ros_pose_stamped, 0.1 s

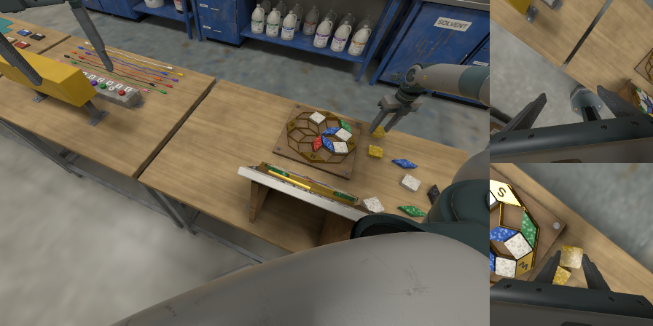R 495 -766 61, 1 0 -100, -29 -96 0, 53. L 621 173 469, 0 0 -100, 0 -100 0, 128. Base. Head -20 57. Camera 122 -27 735, 51 -18 -84, -34 -94 0
right_pose: {position: {x: 0.4949, y: -0.7662, z: 0.0607}, orientation: {x: -0.989, y: 0.145, z: -0.003, w: 0.000}}
right_gripper: {position: 0.0532}
left_pose: {position: {x: 0.6209, y: 0.1732, z: 0.4695}, orientation: {x: -1.000, y: 0.000, z: 0.001, w: 0.001}}
left_gripper: {position: 0.1280}
base: {forward: 0.0000, left: 0.0000, turn_left: 0.000}
head: {pan: -0.349, tilt: 0.994}

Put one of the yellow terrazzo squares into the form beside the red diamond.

right_pose: {position: {x: 0.4917, y: -0.7115, z: 0.0792}, orientation: {x: -0.997, y: 0.071, z: -0.003, w: 0.001}}
right_gripper: {position: 0.0431}
left_pose: {position: {x: 0.6208, y: 0.1735, z: 0.4696}, orientation: {x: -1.000, y: 0.000, z: 0.002, w: 0.000}}
base: {forward: 0.0000, left: 0.0001, turn_left: 0.000}
head: {pan: -0.348, tilt: 0.993}
